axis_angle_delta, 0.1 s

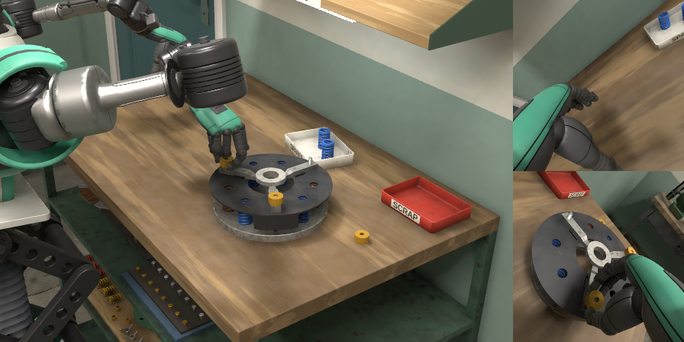R 425 -177 94, -1 -1 -100, 34 -94 1, 24, tips 15 26 124, 24 67 125, 6 65 125, -10 41 66, -21 39 59. L 485 154 149, 0 -1 -100, -100 0 0, 96, tips 15 12 123, 21 -106 124, 4 -106 125, -13 -107 122, -28 -104 102. Base. Camera -244 -1310 796, 48 73 -48, 84 -55 0

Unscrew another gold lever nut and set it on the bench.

right position: -0.1 0.0 0.1; rotation: 0.00 0.03 1.00 0.5; gripper: 1.9; thumb: 0.0 -0.1 0.0; index: 0.0 -0.4 0.0; middle: 0.0 -0.4 0.0; ring: 0.0 0.0 -0.1; little: 0.1 0.0 -0.1
left position: 0.0 0.0 0.0
base: 0.0 0.0 0.0
